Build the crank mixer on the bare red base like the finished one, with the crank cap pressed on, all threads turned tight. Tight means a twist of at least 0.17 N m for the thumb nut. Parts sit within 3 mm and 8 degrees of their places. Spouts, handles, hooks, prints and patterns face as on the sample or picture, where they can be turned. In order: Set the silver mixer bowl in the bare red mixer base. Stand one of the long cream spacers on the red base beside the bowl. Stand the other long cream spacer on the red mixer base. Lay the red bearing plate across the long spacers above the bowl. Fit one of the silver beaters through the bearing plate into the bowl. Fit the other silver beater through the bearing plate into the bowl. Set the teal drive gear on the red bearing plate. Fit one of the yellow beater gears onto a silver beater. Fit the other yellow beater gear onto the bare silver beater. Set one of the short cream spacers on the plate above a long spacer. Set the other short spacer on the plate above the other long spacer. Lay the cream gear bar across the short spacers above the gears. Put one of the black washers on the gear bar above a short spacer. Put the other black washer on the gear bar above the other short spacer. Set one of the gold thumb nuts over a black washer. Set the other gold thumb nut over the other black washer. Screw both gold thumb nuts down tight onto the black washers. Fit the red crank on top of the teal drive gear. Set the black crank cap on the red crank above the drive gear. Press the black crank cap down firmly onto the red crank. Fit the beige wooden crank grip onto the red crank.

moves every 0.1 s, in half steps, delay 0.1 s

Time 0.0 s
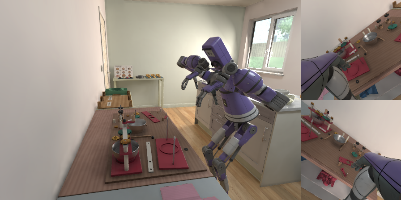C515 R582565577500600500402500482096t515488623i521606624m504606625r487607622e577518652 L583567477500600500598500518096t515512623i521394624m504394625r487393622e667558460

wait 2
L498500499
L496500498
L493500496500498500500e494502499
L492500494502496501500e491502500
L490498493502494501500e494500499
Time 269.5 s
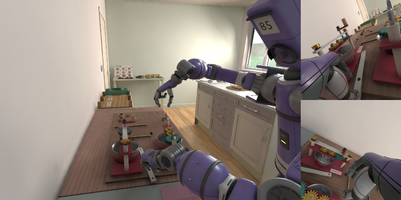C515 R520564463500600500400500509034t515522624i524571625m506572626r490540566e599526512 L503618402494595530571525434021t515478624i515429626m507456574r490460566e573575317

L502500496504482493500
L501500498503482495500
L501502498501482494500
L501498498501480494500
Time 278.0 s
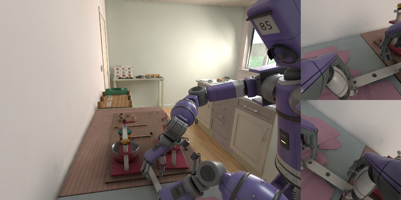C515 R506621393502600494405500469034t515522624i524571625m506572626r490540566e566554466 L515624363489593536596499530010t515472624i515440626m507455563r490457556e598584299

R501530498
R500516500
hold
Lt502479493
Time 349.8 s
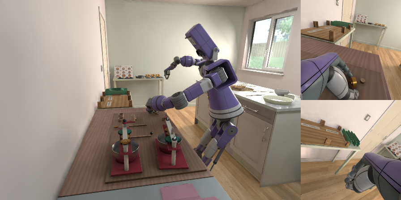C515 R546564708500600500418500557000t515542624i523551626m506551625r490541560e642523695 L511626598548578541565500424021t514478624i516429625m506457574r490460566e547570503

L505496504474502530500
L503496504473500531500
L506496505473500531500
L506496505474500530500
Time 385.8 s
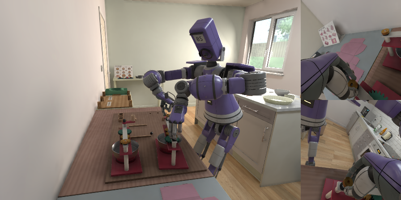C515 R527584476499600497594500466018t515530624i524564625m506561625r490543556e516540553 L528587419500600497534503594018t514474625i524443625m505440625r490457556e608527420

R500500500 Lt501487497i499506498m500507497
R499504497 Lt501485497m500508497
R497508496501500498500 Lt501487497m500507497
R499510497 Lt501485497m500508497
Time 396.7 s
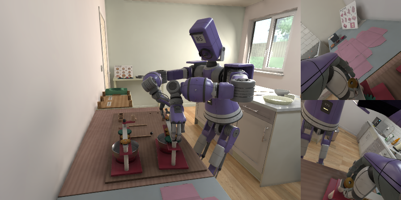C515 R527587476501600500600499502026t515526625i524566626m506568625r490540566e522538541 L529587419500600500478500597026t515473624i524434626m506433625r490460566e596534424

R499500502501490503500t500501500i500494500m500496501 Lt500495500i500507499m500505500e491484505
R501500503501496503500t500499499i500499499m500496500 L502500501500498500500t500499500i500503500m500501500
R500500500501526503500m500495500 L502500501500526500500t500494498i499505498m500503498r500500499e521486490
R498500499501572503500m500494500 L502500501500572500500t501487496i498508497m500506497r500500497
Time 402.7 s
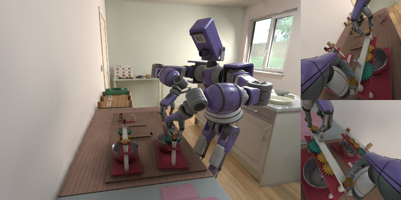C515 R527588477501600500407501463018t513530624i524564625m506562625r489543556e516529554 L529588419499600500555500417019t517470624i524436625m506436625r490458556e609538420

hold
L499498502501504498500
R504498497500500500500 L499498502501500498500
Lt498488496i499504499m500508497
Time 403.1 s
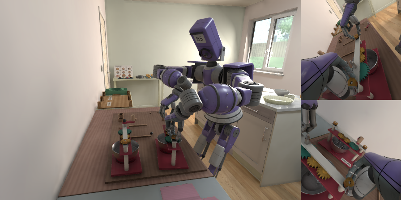C515 R527588477500600500404500472018t513530624i524563625m506562625r489543556e517529551 L529588419500600500547500412019t516470624i524437625m506436625r490457556e606538420

L500498500t498486495i499504499
Rt503509498i499494499m500496499 Lt499491497i500503499m500505498
R504498497498496499500t500501500i500499500m500499500 L498498499500498500500t500498500i500501500m500501500
R504498497498480499500t500499500i500501500m500501500 L498498499500480500500t500501500i500499500m500499500
R501500498500440500500t500498500 L500500500498438499500t500501500i500498500m500499500
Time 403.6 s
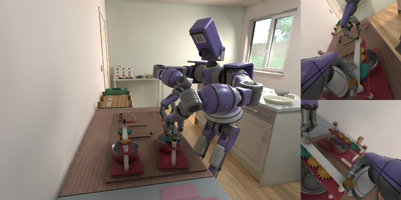C515 R527588477500600500405500470020t513529624i524565626m506563625r489543556e517529551 L529588419500600500549500413021t516471624i524436625m506436625r490457556e606538420

R503500499500408500500i500502499m500502499e474492576 L503500499498406499500t500501500i500498500m500497500e590486480
R502500501500396500500t501498500i500503500 L504500502500396500500t500502500i500498500m500497500
R501498503498400499500t500498500i500503500m500503500 L501500503502400501500
R499500502498406499500e488496561 L499502502502408501500r500500501
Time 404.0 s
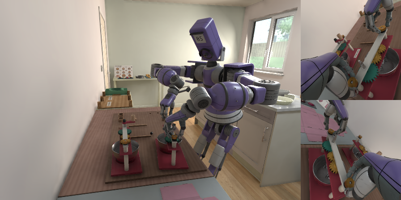C515 R527588477500600501440501420025t513527624i524567625m506567625r489543556e513528563 L529587419501600499591499458026t516473624i524433625m506433625r490457556e620536417

R498500499500410500500e495482538 L500500500500412500500m500499500r500502505
R498500499500412500500 L502500501499412502500r500501505
R498498499500416500500t501499500r500498504 L500498500499414502500t499501500i500499500r500501505
R496500500498416499500r501497506 L500500500499414502500m501500500r500501505
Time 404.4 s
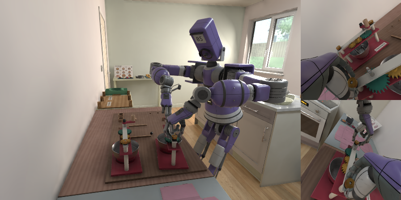C515 R527588477500600501498501400027t513526624i524568625m506568625r489543556e511527572 L529588419500600500598500518027t516474624i524433625m506432625r490458560e627534417

R496500498498416499500t502499500r501498508e502534483 L498498499499414502500r500501504
R500502500500408500500m500501500 L498500499500408500500r500501503
R501500498500402500500t501500500r500500504 L498500499500402500500
R502502501500392500500e517536419 L497502501500394500500
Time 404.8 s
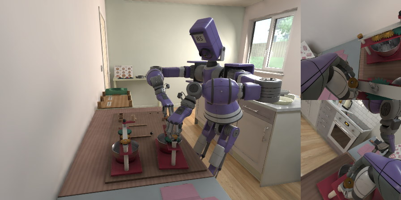C515 R527588477500600501562501422029t515525624i524568625m506569625r490540565e512536567 L529587419500600500563500577029t515475624i524432625m507432625r490460565e618534418

R500500500500386500500 L498500499500386500500r500500501e397500523
R501498498500382500500 L498500499499382497500
R501500498500382500500t500501500i500498500m500499500 L498498499499382497500t500499500m500502500e397500538
R503500499500420500500t500505500i500495500m500495500 L499500502499420497500t500495500i500504500m500505500e430494530
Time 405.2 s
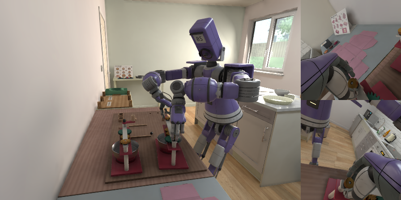C515 R527588476501600500600499492028t515525624i524568625m506569625r490540566e520539545 L529588419499600500487500599028t515475624i524432625m507432625r490460566e598535423

R500498500501468503500i500495500
R499498502503492504500t500504500i500495500m500495500 L501500503500492500500t500498500i500504500m500505500e491486505
R499500502501500503500t500499500i500499500m500495500 L502502501500500500500t500501500i500504501m500501500e497486501
R500502500501536503500m500495500 L500500500500536500500t500499499i500499500e526486488
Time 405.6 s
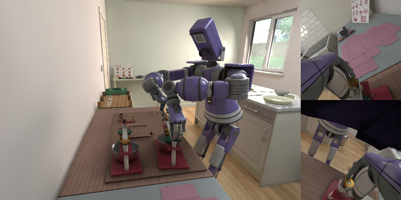C515 R527587476501600500600499507021t514527625i524564626m506563625r490540566e523538540 L529587419500600500472500596022t515472625i524435625m507435626r490460566e594533425

R497502501501582503500t501504499i499497499m500500499 L502502501501582498500t500493498i499501499m499504498r500500499
R498500504500612500500t501511498i499494499m500498498r500500499e444500618 L502500501500610500500t501486497i499504498m499506498r500500497
R498500504498618499500t502516496i499491498m500494497r500500497 L502500501502618501500t501483496i499507498m500508497
R501498503498614499500t502516496i499490497m500492497 L500498500502614501500r500500497
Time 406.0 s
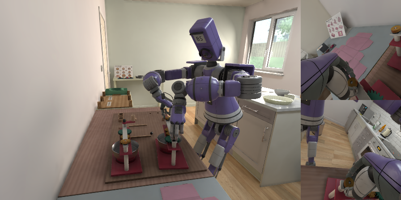C515 R527588476499600501582501443019t514529624i524563626m506563625r490540564e514538559 L529588419500600500538500592019t516470624i524436625m506437625r490460564e610532419

R502498501498606499500t503515496r500500497e480452582 L501498498502606501500r500500497
R502498501498596499500r500500497 L500498500501596503500i499508498r500500497
R501498503498588499500e499422533 L500498500501588503500i499507498r500500497
R504498502498578499500r500500497 L500500500500578500500
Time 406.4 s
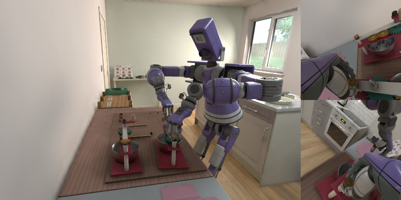C515 R527588476500600501528501404018t514529624i524563626m506562625r490540561e511527571 L529588419500600500588500547019t515470624i524436625m507437625r490460560e625533417

R504500502498576499500e505458504 L500500500500576500500r500499497
R505500503498578499500r500501497e499510497 L500500500500578500500
R504500500498584499500e495548491 L500500500502582501500
R504498500498590499500e499556475 L500500500500588500500r500499499
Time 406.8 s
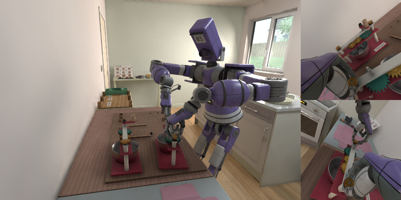C515 R527588477500600501474501404018t513529624i524563626m506563625r490541557e511526571 L529588419501600500600499494019t515470624i524436625m507437625r490459557e627533417

R504498500500592500500t505515496r500501499 L500500500500592500500
R504498500499596502500 L500498500502596501500
R504498497499602502500 L500498500502604501500
R504498497499606502500t503512497i498492498m500494498r500501499e531494406 L500498500502608501500t500488497i499506499m499505498r500499499
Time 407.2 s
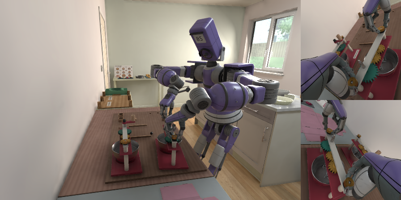C515 R527588477501600500419500441018t514529624i524563626m506562625r490542556e513531560 L529588419500600500574500433019t516470624i524436625m507437625r490458557e615536418

R504498497499574502500t501505499i499497499m500498499r500501500 L501498503502574501500t500496499i500502499m500502499
R504498497499526502500t500499500i500501500m500501500r500499500 L501498503500524500500t500501500i500500499m501500500r500501500
R503498499500466500500m500501500r500499501e491488527 L502500501498464499500t500501500i500499500m500499500r500501501
R503498499500418500500t501499500i500502500m500502500 L502500501496418498500t500501500i500498500m500498500
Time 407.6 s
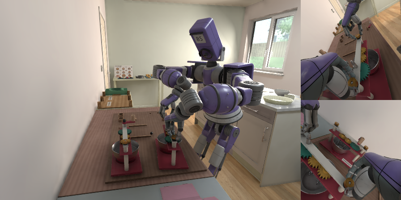C515 R527588476500600500408500461022t513528624i524564626m506564626r490542556e516529554 L529588419500600500558500419023t516473625i524435625m507436625r490458556e609537419

R502500501500400500500t501498500i500502500m500502500 L504500502498400499500t500501500i500497501m500497500
R502500501500400500500t500496500i500504500m500503500e479500579 L502502501500402500500t500502500i500497500m500497500
R500500500498404499500t500498500m500503500 L500500500499404502500i500499500
R497500501498408499500m500502499e491484549 L502500501499408502500
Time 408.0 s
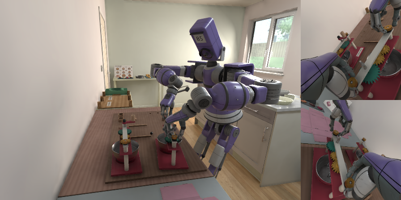C515 R527588476500600500455500411028t514525625i524568626m506568626r490542557e511528569 L529588419501600499597499475027t516474625i524432625m507432626r490458557e625535417

R498500504501414498500r500499504 L501500503499412502500m500499500r500501504e521484499
R497498501500416500500t501500500r500499505 L499500502500414500500r500502506
R496498498498416499500r500499506 L498498499500416500500i500499500r500502506
R496504498500418500500r500500505 L498502499500416500500r500501505
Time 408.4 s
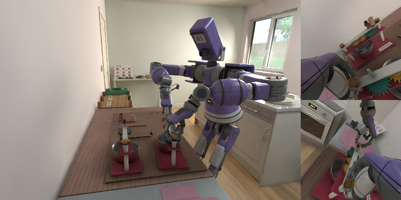C515 R527587477500600501507501400029t514525624i524569626m506569625r490541561e511526573 L529587419501600500596499527028t516474625i524432625m507431626r490460561e627533417

R498500499500414500500r500500504e502542472 L498498499499412502500
R500500500500404500500i499500500 L497498501499404502500
R500500500498396499500 L497500501500398500500t499501500r500500501
R501502498500388500500e525528408 L497502501500390500500
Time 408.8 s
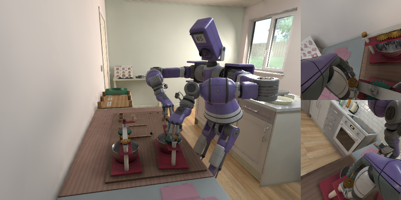C515 R527588477500600500570500429029t515525624i524569626m506569625r490540566e512537564 L529588419500600500554500584029t515475625i524431625m507431626r490460565e615533418

R501500498500382500500 L498500499498382499500
R501500498500380500500 L500500500499382497500e396504536
R503498499500402500500t500505500i500494500m500496501 L501500503499404497500t500494500i500504500m500506500e416496535
R503498499501448503500 L501500503499448497500
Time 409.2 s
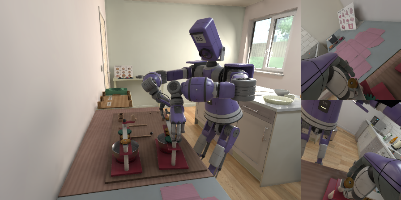C515 R527588476501600499600498494029t515525624i523569626m506569625r490540566e519539547 L529588419499600500486500599029t515475625i524431625m507431626r490460566e600534422

Rt500505500i500493499m500495500 Lt500494500i500504500m500506500
R499502502501498503500t500500499i500498500m500494500 L501500503500498500500t500500499i500504500m500501499e497492501
R499502502502520501500m500494500 L500500500500518500500t500498499i499500500m499503499e512480493
R497502501502564501500t501505499i500497499m500499499e462502568 L500502500502562501500t501492498i499502499m499506498
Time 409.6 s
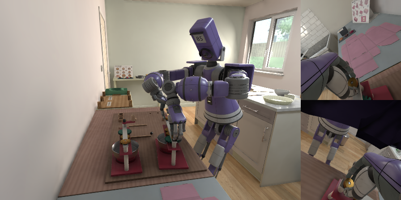C515 R527588476500600500600500503022t515526624i524564626m506563626r490540566e522538541 L529588419500600499476501597022t515472624i524435625m507435626r490460566e595532424

R496500503499600502500t501512498i499494498m500498498r500500499 L502502501503600499500t501487497i499504499m500508498r500500497
R498498504499616502500t501516496i499491497m500496497r500500497 L502498501500616500500t501484496i499506499m500508497
R502498501498618499500t502516496i498489497m499492497e463482611 L503500499500616500500t500483495i499507498m500509496r500500497
R502498501498610499500r500500497 L501500498500610500500t499484495r500500497
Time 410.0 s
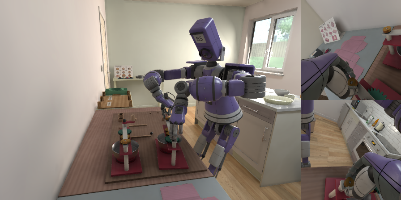C515 R527588477499600501581501442018t513530624i524564626m506563625r490540564e514538557 L529588419500600500540500592019t516470624i524436625m506436626r490460563e608531420

R502498501498600499500r500500497e486436564 L501500498502602501500r500500497
R502498501498592499500t504515496m500494497 L501500498502592501500r500500497
R502498501498580499500r500500497 L501500498502580501500
R502498501498574499500 L501500498502574501500r500499497
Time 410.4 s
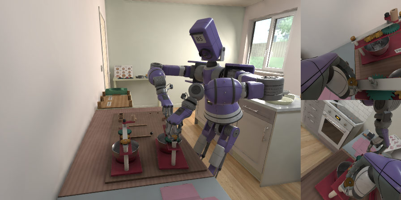C515 R527588477500600501520501402018t514530624i524563626m506563625r490541560e511524572 L529588419501600500592499540019t516469624i524437625m506436626r490460559e625532417

R504500502498578499500r500501497e503484499 L501500498502578501500
R504500500498582499500e497532496 L501500498502582501500
R503498499498586499500e496558485 L501500498500584500500t499485495r500499499
R503498499497592501500r500501499 L499500497499590502500
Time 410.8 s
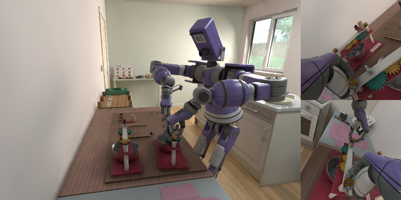C515 R527588477501600501472501404018t514530624i524564626m506563625r490541557e511524571 L529588419501600500600499492019t516469624i524437625m506436626r490459557e627533417

R503498499499594502500 L499500497501594503500e449528504
R504498497499598502500 L499498497502600501500r500498499
R504498497500610500500 L498500499500612500500
R504498497500592500500e529494418 L498498499500592500500
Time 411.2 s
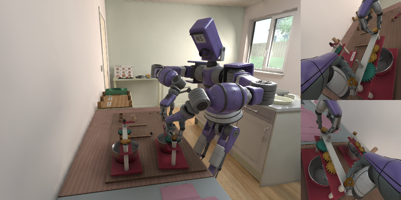C515 R527588477501600500412501452018t514530624i524564626m506563625r490542556e515530557 L529588419500600500565500424019t516470624i524437625m507436626r490457556e612538419

R503498499501550503500 L499498502502548501500
L499498502500514500500
hold
Lt498484495
